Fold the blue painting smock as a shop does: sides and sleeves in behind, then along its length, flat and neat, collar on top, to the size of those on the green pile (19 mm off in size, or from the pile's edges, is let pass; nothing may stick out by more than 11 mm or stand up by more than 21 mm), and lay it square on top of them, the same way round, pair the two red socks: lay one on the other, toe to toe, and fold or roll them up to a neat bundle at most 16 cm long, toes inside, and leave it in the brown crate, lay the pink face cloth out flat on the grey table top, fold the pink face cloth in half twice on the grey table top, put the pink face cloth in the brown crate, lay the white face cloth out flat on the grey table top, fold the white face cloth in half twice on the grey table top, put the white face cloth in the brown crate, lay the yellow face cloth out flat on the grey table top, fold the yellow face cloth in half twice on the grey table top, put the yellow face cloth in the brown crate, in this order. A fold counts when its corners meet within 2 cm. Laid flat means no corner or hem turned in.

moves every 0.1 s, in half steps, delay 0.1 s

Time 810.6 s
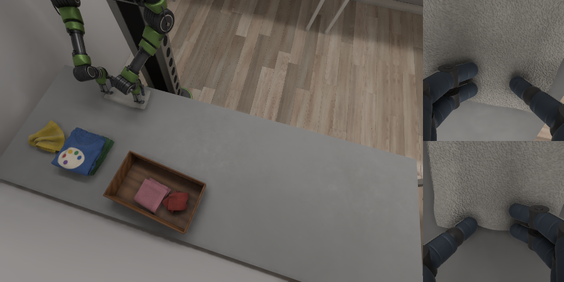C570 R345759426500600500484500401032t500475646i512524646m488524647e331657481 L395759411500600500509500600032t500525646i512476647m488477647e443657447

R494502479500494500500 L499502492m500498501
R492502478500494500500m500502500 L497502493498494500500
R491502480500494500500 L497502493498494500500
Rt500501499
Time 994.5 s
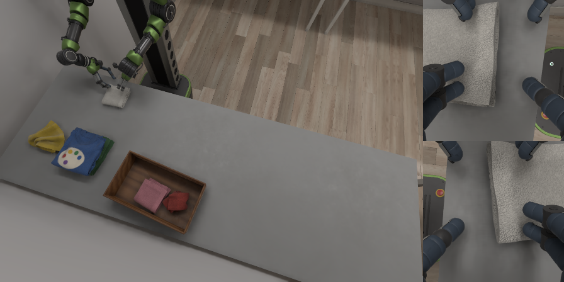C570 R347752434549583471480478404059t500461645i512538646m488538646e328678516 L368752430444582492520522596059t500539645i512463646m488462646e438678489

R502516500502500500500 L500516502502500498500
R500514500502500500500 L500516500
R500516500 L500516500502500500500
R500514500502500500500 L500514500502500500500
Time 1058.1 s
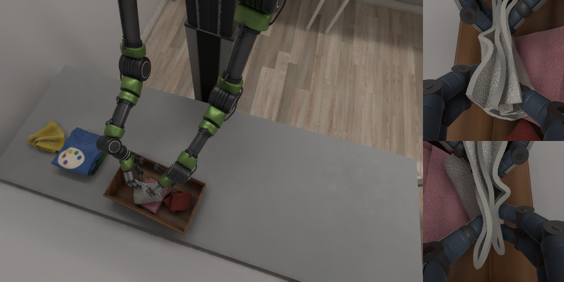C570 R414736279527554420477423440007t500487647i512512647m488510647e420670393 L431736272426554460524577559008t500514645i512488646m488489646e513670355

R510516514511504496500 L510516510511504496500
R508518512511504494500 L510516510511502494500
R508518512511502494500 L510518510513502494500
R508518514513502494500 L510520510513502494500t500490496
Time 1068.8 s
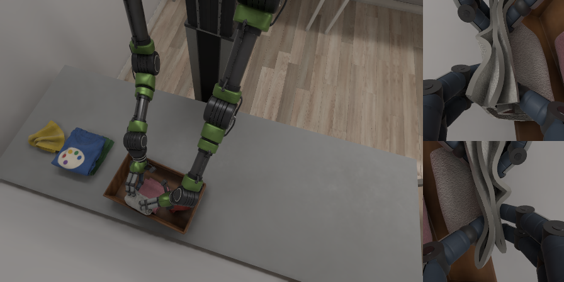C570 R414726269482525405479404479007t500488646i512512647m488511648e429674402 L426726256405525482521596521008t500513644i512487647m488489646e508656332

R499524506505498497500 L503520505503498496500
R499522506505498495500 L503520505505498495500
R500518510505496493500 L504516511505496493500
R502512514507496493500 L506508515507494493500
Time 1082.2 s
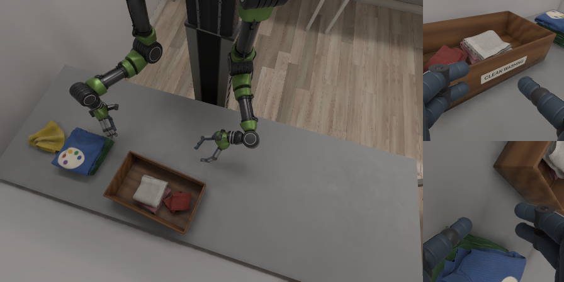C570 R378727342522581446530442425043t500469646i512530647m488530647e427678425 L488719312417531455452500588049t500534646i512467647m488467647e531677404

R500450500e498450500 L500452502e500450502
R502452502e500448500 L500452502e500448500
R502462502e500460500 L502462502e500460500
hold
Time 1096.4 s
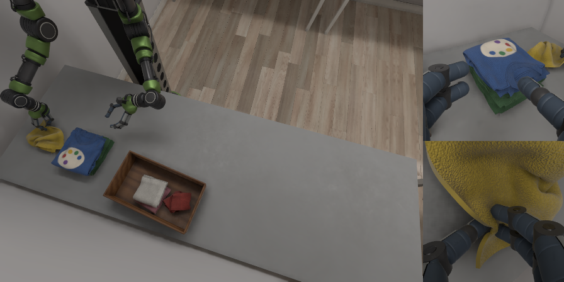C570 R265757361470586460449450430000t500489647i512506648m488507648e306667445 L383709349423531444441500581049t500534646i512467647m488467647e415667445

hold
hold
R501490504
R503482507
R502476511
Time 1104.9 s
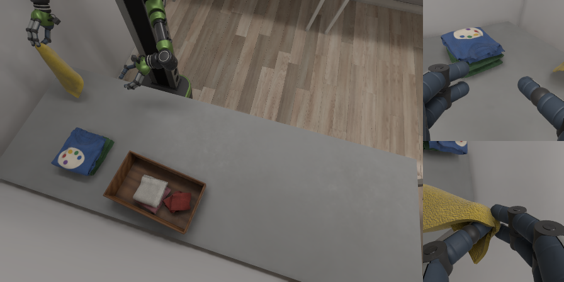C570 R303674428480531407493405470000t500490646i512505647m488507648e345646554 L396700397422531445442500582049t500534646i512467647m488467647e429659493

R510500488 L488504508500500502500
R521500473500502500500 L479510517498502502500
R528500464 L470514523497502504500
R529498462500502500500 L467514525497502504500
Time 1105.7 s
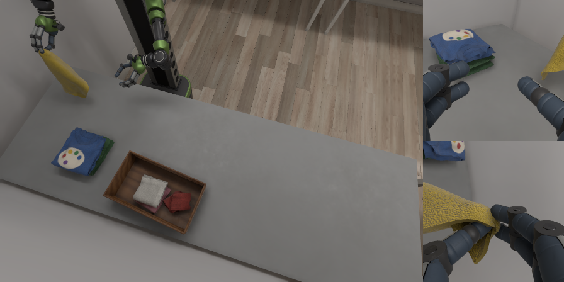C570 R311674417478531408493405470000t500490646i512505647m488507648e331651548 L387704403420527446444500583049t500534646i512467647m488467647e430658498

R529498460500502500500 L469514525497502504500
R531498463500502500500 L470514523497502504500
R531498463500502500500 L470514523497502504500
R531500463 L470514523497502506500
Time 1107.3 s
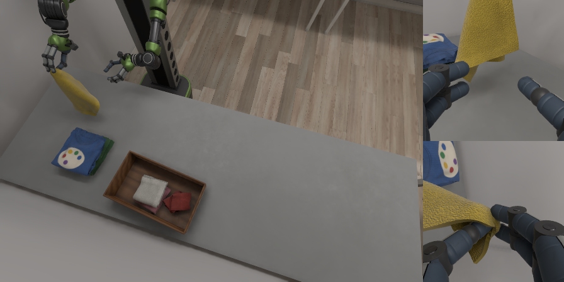C570 R329675392474531409492405470000t500490646i512505647m488507648e324659520 L367713417416518448447500585049t500534646i512467647m488467647e438657502

hold
hold
R500498502498502500500
R499500504
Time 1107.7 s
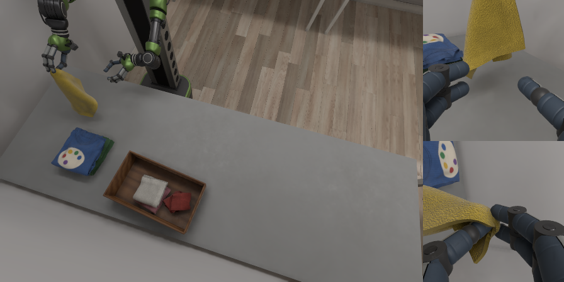C570 R329675393474531409491405470000t500490646i512505647m488507648e324659520 L367713417416518448447500585049t500534646i512467647m488467647e438657502

R499500504
R499500504500500500500
R500498502
hold
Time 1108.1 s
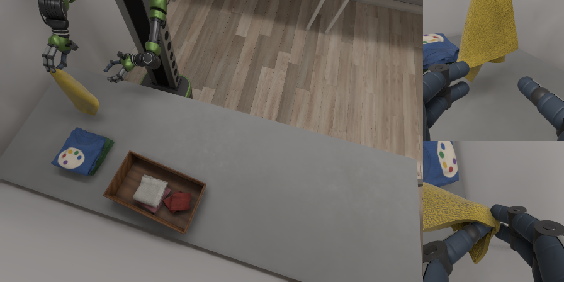C570 R329675393473531409491405470000t500490646i512505647m488507648e324659521 L367713417416518448447500585049t500534646i512467647m488467647e438657502

hold
hold
hold
hold
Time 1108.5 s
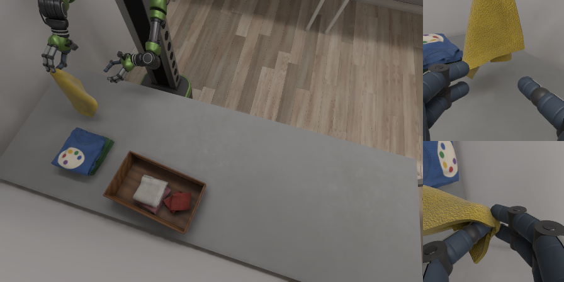C570 R329675393473531409491405470000t500490646i512505647m488507648e324659520 L367713417416518448447500585049t500534646i512467647m488467647e438657502

hold
hold
hold
hold
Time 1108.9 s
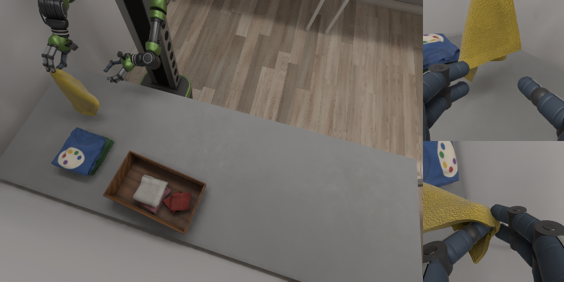C570 R329675393473531409491405470000t500490646i512505647m488507648e324659520 L367713417416518448447500585049t500534646i512467647m488467647e438657502

hold
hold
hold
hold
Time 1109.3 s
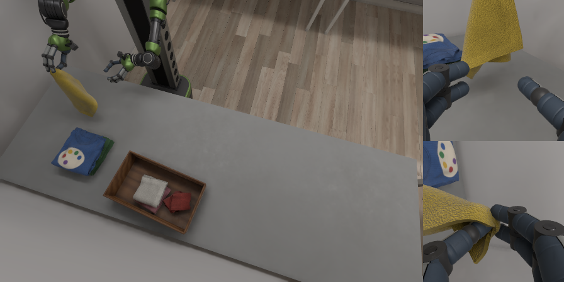C570 R329675393473531409491405470000t500490646i512505647m488507648e324659520 L367713417416518448447500585049t500534646i512467647m488467647e438657502

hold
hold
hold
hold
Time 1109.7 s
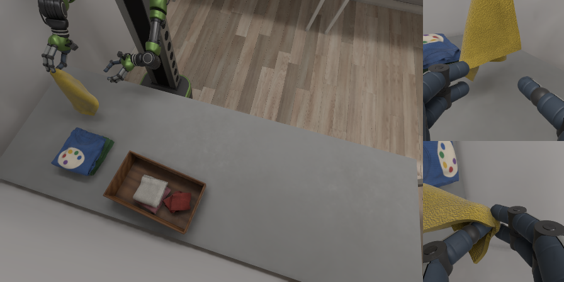C570 R329675393473531409491405470000t500490646i512505647m488507648e324659520 L367713417416518448447500585049t500534646i512467647m488467647e438657502

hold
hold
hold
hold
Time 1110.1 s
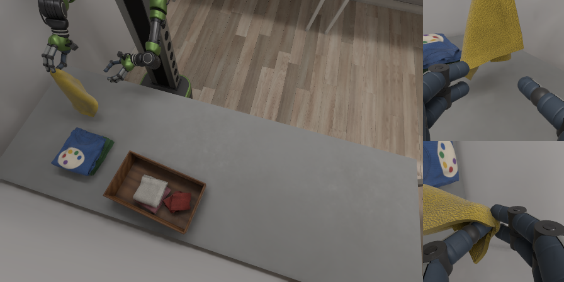C570 R329675393473531409491405470000t500490646i512505647m488507648e324659520 L367713417416518448447500585049t500534646i512467647m488467647e438657502

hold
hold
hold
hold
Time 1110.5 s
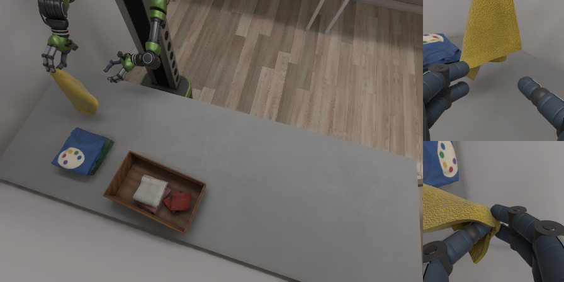C570 R329675393473531409491405470000t500490646i512505647m488507648e324659520 L367713417416518448447500585049t500534646i512467647m488467647e438657502

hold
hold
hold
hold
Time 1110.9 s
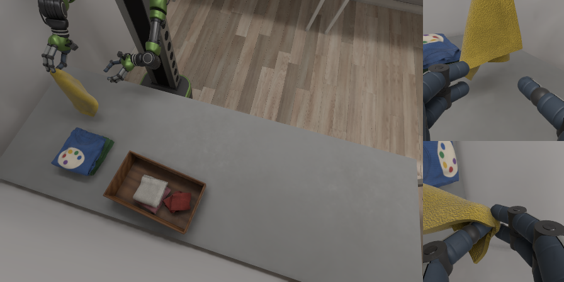C570 R329675393473531409491405470000t500490646i512505647m488507648e324659520 L367713417416518448447500585049t500534646i512467647m488467647e438657502

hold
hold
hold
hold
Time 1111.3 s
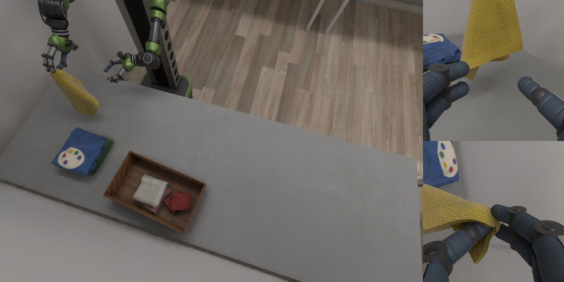C570 R329675393473531409491405470000t500490646i512505647m488507648e324659520 L367713417416518448447500585049t500534646i512467647m488467647e438657502

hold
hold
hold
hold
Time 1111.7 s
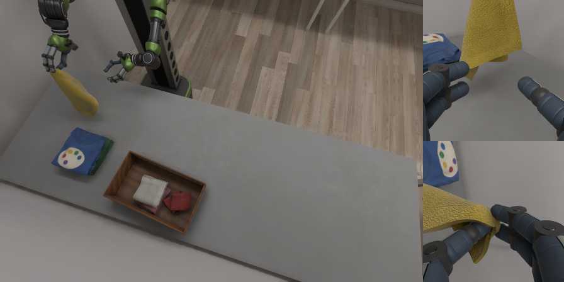C570 R329675393473531409491405470000t500490646i512505647m488507648e324659520 L367713417416518448447500585049t500534646i512467647m488467647e438657502

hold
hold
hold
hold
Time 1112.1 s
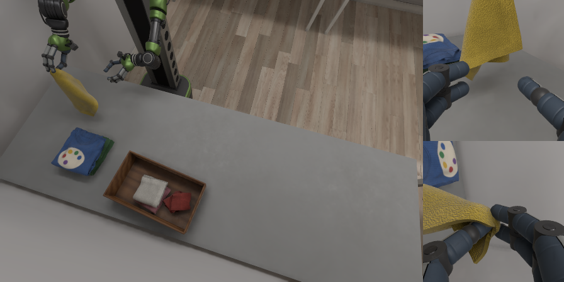C570 R329675393473531409491405470000t500490646i512505647m488507648e324659520 L367713417416518448447500585049t500534646i512467647m488467647e438657502

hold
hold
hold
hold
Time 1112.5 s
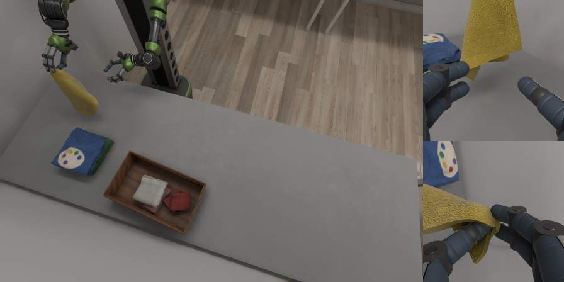C570 R329675393473531409491405470000t500490646i512505647m488507648e324659520 L367713417416518448447500585049t500534646i512467647m488467647e438657502

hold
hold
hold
R498500498500508500500 L490498498500496498500
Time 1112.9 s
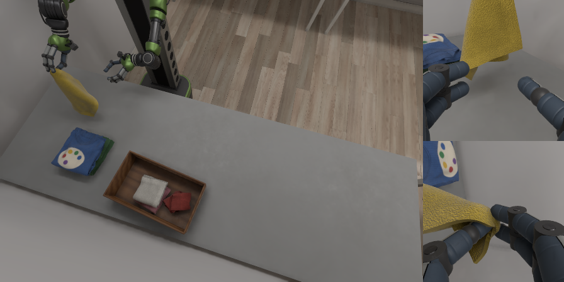C570 R329675393473531409491405470000t500490646i512505647m488507648e324659520 L367713417416518448447500585049t500534646i512467647m488467647e438657502

R497500495500518500500 L481496493501490494500
R497500491500524500500 L473496491501488492500
R497500491500526500500 L473494489503486492500
R496498489500526500500 L473496491503486492500
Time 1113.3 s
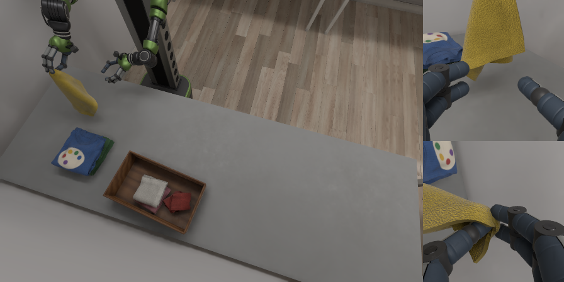C570 R328675392464531412488405471000t500490646i512505647m488507648e324660518 L363713415420521444443502582049t500534646i512467647m488467647e440656502

R495500491500526500500 L473494489501486492500
R495498491500526500500 L473494489502486490500
R495500491500524500500 L473494489502486490500
R495500491500524500500 L473496491502486490500
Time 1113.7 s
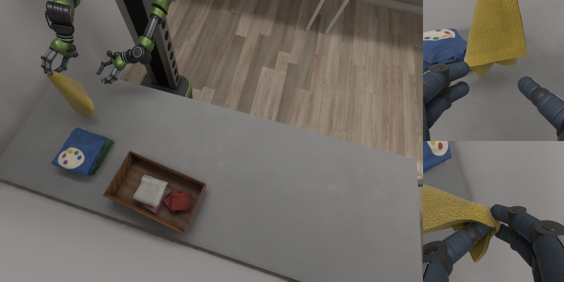C570 R327675390450531419484405474000t500490646i512505647m488507648e326660511 L359712413426526438436503577049t500534646i512467647m488467647e444656502

R495500491500526500500 L473494491501486492500
R495500491500526500500 L473494491503486492500
R495498491500526500500 L473494491503486492500
R495500491500526500500 L471496489502486490500
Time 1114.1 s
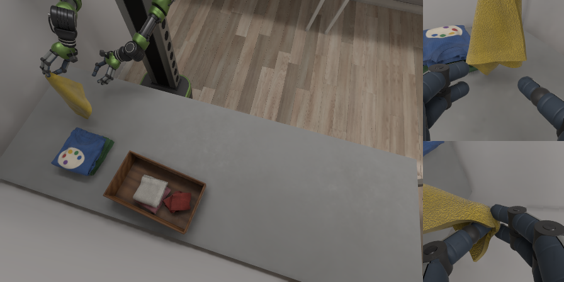C570 R326675388438531428480405476000t500490646i512505647m488507648e328660504 L354712410434531432430506571049t500534646i512467647m488467647e448656500

R495500491500526500500 L471496491502486490500
R495500491500524500500 L471494491501486492500
R495500491500524500500 L473494491501486492500
R495500491500526500500 L473494489501486492500
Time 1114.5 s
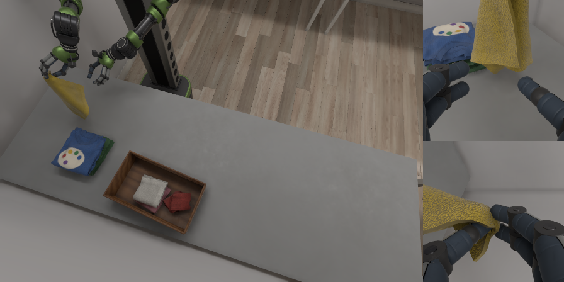C570 R325675386427531439476405480000t500490646i512505647m488507648e331659497 L349711408442536427424509564049t500534646i512467647m488467647e450657496

R495498491500526500500 L473494489502486490500
R495500491500526500500 L471496491504486490500
R495500491500524500500 L471496491504486490500
R493500491500524500500 L471494491501486492500
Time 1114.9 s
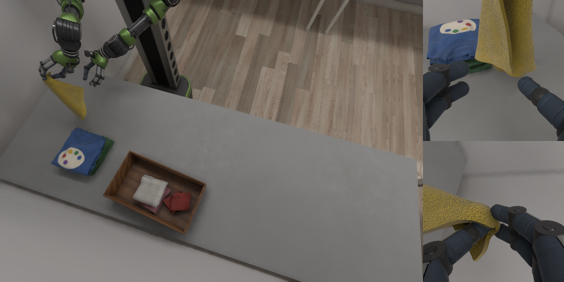C570 R324676384419531451474405484000t500490646i512505647m488507648e334658489 L344711406451540423419513558049t500534646i512467647m488467647e449658491

R493498491500524500500 L473492491501488492500
R495498495500518500500 L483494495501492496500
R498498498 L490496498500496498500
hold
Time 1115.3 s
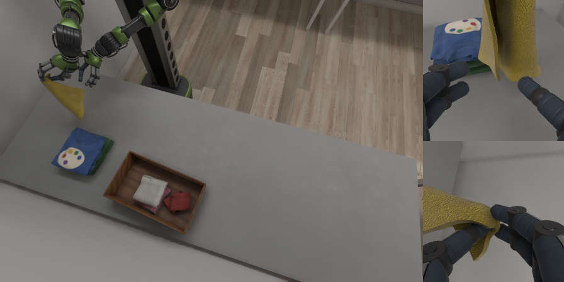C570 R323676383413531462472405487000t500490646i512505647m488507648e337656482 L340710404458542420416515552049t500534646i512467647m488467647e446659487

hold
hold
hold
hold
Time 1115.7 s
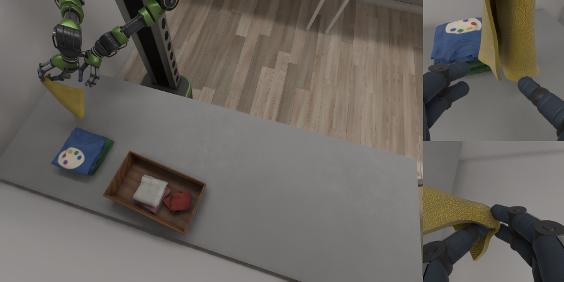C570 R323676383413531462472405487000t500490646i512505647m488507648e337655481 L340710404458542420416516552049t500534646i512467647m488467647e446659487

hold
hold
hold
hold
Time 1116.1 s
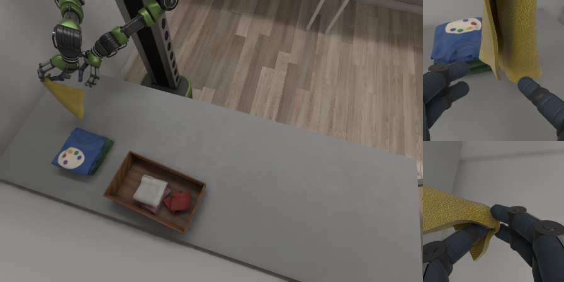C570 R323676383413531462472405487000t500490646i512505647m488507648e337655481 L340710404458542420416516552049t500534646i512467647m488467647e446659487

hold
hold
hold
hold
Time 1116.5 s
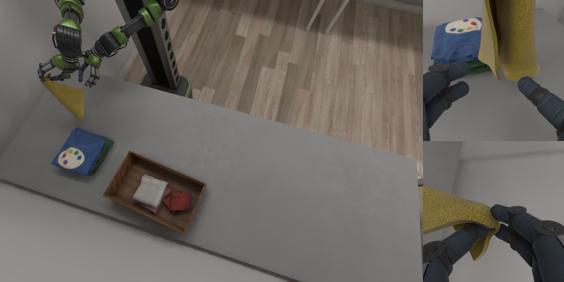C570 R323676383413531462472405487000t500490646i512505647m488507648e337655481 L340710404458542420416516552049t500534646i512467647m488467647e446659487

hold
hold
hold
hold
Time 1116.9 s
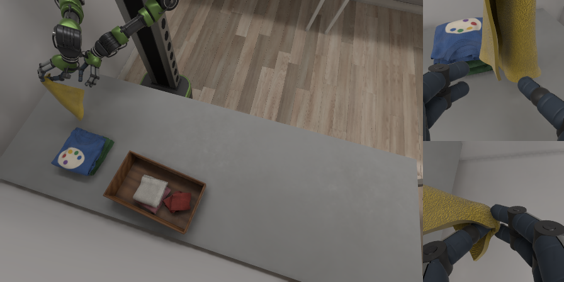C570 R323676383413531462472405487000t500490646i512505647m488507648e337655481 L340710404458542420416516552049t500534646i512467647m488467647e446659487

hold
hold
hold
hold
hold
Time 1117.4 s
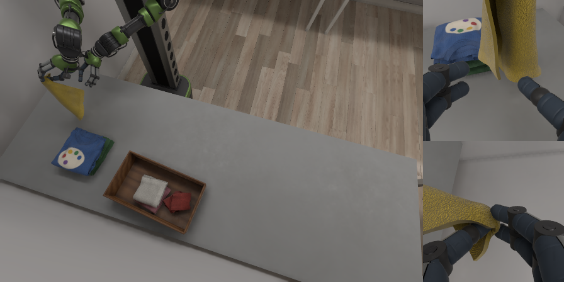C570 R323676383413531462472405487000t500490646i512505647m488507648e337655481 L340710404458542420416516552049t500534646i512467647m488467647e446659487

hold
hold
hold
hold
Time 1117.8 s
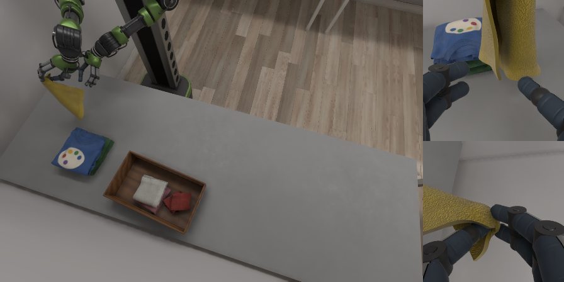C570 R323676383413531462472405487000t500490646i512505647m488507648e337655481 L340710404458542420416516552049t500534646i512467647m488467647e446659487

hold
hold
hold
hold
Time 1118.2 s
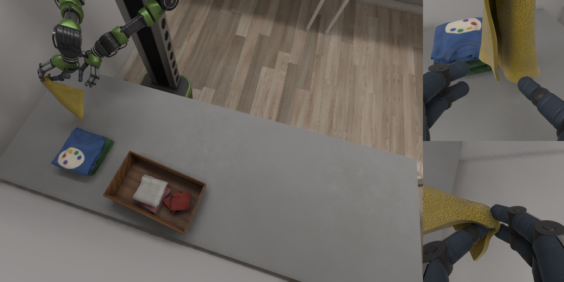C570 R323676383413531462472405487000t500490646i512505647m488507648e337655481 L340710404458542420416516552049t500534646i512467647m488467647e446659487

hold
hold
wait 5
L500500500
L495504493
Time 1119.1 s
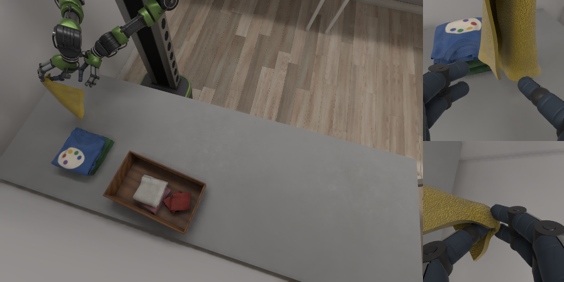C570 R323676383413531462472405487000t500490646i512505647m488507648e337655481 L340710404458542420416516552049t500534646i512467647m488467647e446659487

L490508486
L485512479
L486512477
L486514477
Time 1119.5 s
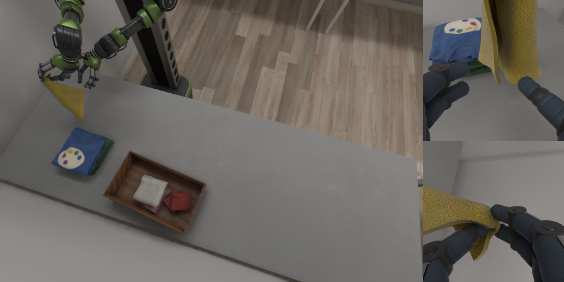C570 R323676383413531462472405487000t500490646i512505647m488507648e337655481 L338712401458542420416516552049t500534646i512467647m488467647e442659485

L485512479
L485514479
L486514477
L486512477
